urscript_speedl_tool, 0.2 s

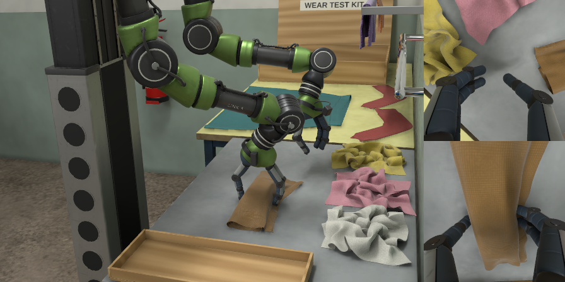R 92 586 1206, 0 100 1, 94 1 -35, 74, tips 0 -46 146, 12 43 147, -12 46 147. L 262 527 1392, 13 99 -4, -85 9 -51, 29, tips 0 24 146, 12 -22 146, -12 -22 147. Base. Camera 1405, -2 34 94, 100 5 0

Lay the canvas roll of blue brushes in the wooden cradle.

speedl(in_tool([0.000, 0.000, 0.000, 0.00, 0.00, 0.00]), a=5) # right
rq_move(123) # right
set_thumb([0.000, 0.014, 0.000]) # right
set_index([0.000, -0.014, 0.000]) # right
set_middle([0.000, -0.014, 0.000]) # right
speedl(in_tool([0.000, 0.000, 0.000, 0.00, 0.00, 0.00]), a=5) # left
rq_move(196) # left
set_thumb([0.000, 0.000, 0.000]) # left
set_index([0.000, 0.000, 0.000]) # left
set_middle([0.000, 0.000, 0.000]) # left
set_base([0.000, 0.000, 0.00])
